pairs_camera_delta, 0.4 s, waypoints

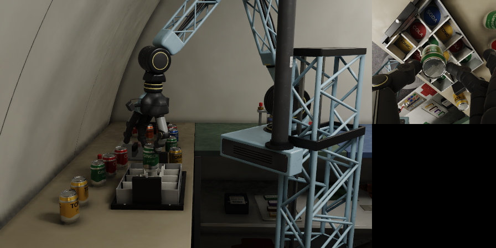R -116 66 1259, -6 97 25, -68 -22 70, 43, tips 0 -35 176, 30 94 176, 0 32 178, -30 95 176. Base. Camera 1362, 0 -98 -22

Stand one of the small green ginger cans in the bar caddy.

position x=-2 y=+30 z=+6 rotation rx=-0.3 ry=+0.1 rz=-0.4 grip=-15 thumb thumb_x=+0 thumb_y=+10 thumb_z=-2 index index_x=+0 index_y=+0 index_z=+0 middle middle_x=+0 middle_y=-15 middle_z=-4 ring ring_x=+0 ring_y=+0 ring_z=+0 | base forward=+0 left=+0 turn_left=+0.0
